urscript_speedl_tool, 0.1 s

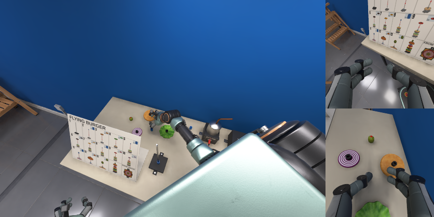R -70 764 500, -51 76 41, 38 -23 90, 32, tips 0 -25 146, 12 24 146, -12 24 147. L -342 653 38, -36 69 63, 93 27 24, 32, tips 0 25 146, 12 -24 147, -12 -24 147. Base. Head -30 52. Camera 1700, 0 79 62, 100 0 0

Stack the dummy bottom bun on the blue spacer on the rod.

speedl(in_tool([0.081, 0.138, 0.121, -0.41, 0.00, 0.43]), a=5) # right
rq_move(190) # right
set_thumb([0.000, 0.000, 0.000]) # right
set_index([0.000, 0.000, 0.000]) # right
set_middle([0.000, 0.000, 0.000]) # right
speedl(in_tool([0.000, 0.000, 0.000, 0.00, 0.00, 0.00]), a=5) # left
rq_move(190) # left
set_thumb([0.000, 0.000, 0.000]) # left
set_index([0.000, 0.000, 0.000]) # left
set_middle([0.000, 0.000, 0.000]) # left
set_base([0.000, 0.000, 0.00])
set_head([0.00, 0.00])
